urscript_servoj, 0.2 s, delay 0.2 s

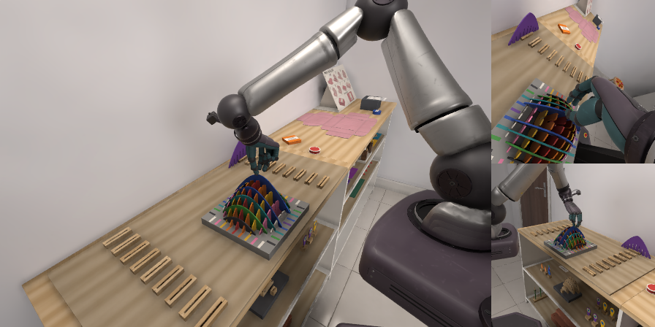R joints 14 45 58 100 -69 88 142, 498 98 163, 0 0 -100, 26 -97 0, 13, tips 15 33 124, 24 61 125, 7 61 125, -10 40 64, -21 39 59. Torso joints 664. Base. Camera 14 503 524, 71 -52 -48, -61 -79 -5
servoj([0.2398, 0.7852, 1.0054, 1.7540, -1.2044, 1.5380, 2.4837])
rq_move(220)
set_thumb([0.015, 0.033, 0.124])
set_index([0.024, 0.061, 0.125])
set_middle([0.007, 0.061, 0.125])
set_ring([-0.010, 0.040, 0.064])
set_little([-0.021, 0.039, 0.059])
set_torso([0.664])
set_base([0.000, 0.000, 0.0000])

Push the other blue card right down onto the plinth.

servoj([0.2260, 0.8333, 0.9818, 1.7718, -1.2457, 1.5091, 2.5304])
rq_move(219)
set_thumb([0.015, 0.032, 0.125])
set_ring([-0.010, 0.040, 0.065])
